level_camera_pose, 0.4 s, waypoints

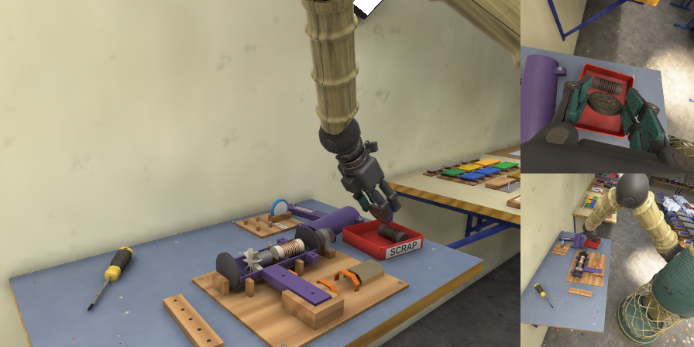R 292 311 909, 53 79 31, 50 0 -87, 58. Base. Camera 411, 0 25 97, 100 -1 0
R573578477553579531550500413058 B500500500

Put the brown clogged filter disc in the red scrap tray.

R573581477553579531550500413048
